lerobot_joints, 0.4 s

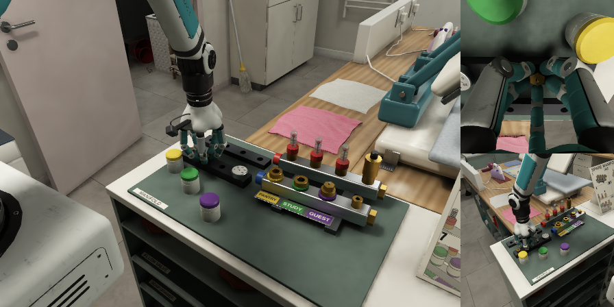R joints -14 53 94 0 34 -17, 608 134 46, 0 -1 -100, 86 51 0, 22, tips 0 -19 147, 19 -6 147, 11 16 147, -11 15 147, -18 -6 147. Torso joints 844. Base. Camera 40 -318 538, 69 46 -56, 53 -85 -3
{"j1.pos": -13.8, "j2.pos": 52.8, "j3.pos": 93.5, "j4.pos": -0.5, "j5.pos": 33.5, "j6.pos": -16.6, "grip.pos": 14, "thumb_x.pos": 0.0, "thumb_y.pos": -18.6, "thumb_z.pos": 146.8, "index_x.pos": 18.5, "index_y.pos": -6.3, "index_z.pos": 146.9, "middle_x.pos": 11.5, "middle_y.pos": 16.2, "middle_z.pos": 146.7, "ring_x.pos": -11.3, "ring_y.pos": 15.4, "ring_z.pos": 147.1, "little_x.pos": -18.3, "little_y.pos": -6.4, "little_z.pos": 146.7, "t1.pos": 844.1, "forward.pos": 0.0, "left.pos": 0.0, "turn_left.pos": 0.0}

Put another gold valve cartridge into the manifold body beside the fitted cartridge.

{"j1.pos": -13.8, "j2.pos": 52.9, "j3.pos": 93.5, "j4.pos": -0.5, "j5.pos": 33.4, "j6.pos": -16.6, "grip.pos": 1, "thumb_x.pos": 0.0, "thumb_y.pos": -4.0, "thumb_z.pos": 138.9, "index_x.pos": -1.3, "index_y.pos": 0.0, "index_z.pos": 135.4, "middle_x.pos": 0.0, "middle_y.pos": -0.6, "middle_z.pos": 135.2, "ring_x.pos": 1.4, "ring_y.pos": -2.0, "ring_z.pos": 134.7, "little_x.pos": 0.9, "little_y.pos": 0.3, "little_z.pos": 135.2, "t1.pos": 844.0, "forward.pos": -0.1, "left.pos": 0.1, "turn_left.pos": 0.0}
